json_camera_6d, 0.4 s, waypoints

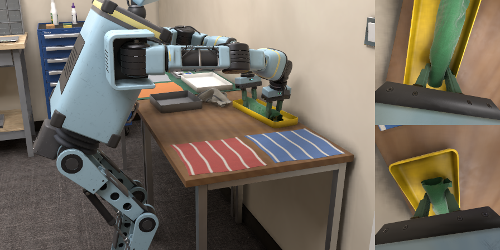R 354 -45 1801, -5 87 48, -91 16 -39, 35. L 280 -98 1949, 11 98 18, -91 17 -38, 35. Base. Camera 1381, -1 -94 -34
{"right": {"position": [0.354, -0.045, 1.801], "rotation": [0.417, 0.458, -0.785, -0.907, 0.161, -0.388], "gripper": 0.035}, "left": {"position": [0.280, -0.098, 1.949], "rotation": [0.402, 0.125, -0.907, -0.909, 0.171, -0.380], "gripper": 0.035}, "base": [0.000, 0.000, 0.000]}

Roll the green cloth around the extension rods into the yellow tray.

{"right": {"position": [0.354, -0.044, 1.802], "rotation": [0.415, 0.462, -0.784, -0.908, 0.150, -0.392], "gripper": 0.038}, "left": {"position": [0.281, -0.097, 1.950], "rotation": [0.406, 0.130, -0.905, -0.909, 0.155, -0.386], "gripper": 0.038}, "base": [0.000, 0.000, 0.000]}
